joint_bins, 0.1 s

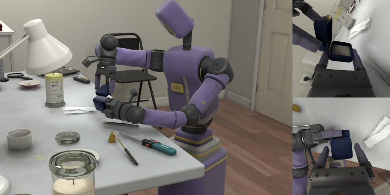R joints 112 38 -73 91 89 -106 -127, 451 -137 139, 17 0 -98, 0 -100 0, 68. L joints 61 0 -32 62 106 -61 41, 471 -131 79, 0 -100 0, -42 0 -91, 54. Torso joints 156. Camera 1569 1003 575, -74 -61 -28, -64 77 2

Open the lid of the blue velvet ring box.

128 128 128 129 128 128 128 254 128 128 128 128 128 128 128 173 128
